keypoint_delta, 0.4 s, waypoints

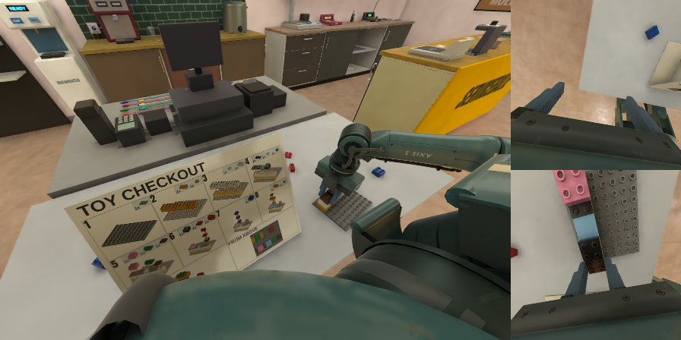R 223 441 331, 0 100 0, 62 0 -78, 31. L -462 256 -69, 0 100 0, 88 0 48, 110. Base. Head -29 45. Camera 503, 0 70 71, 100 0 0

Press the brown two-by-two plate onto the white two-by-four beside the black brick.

R500520500519500476481500525 L500500500 B500500500 E501500
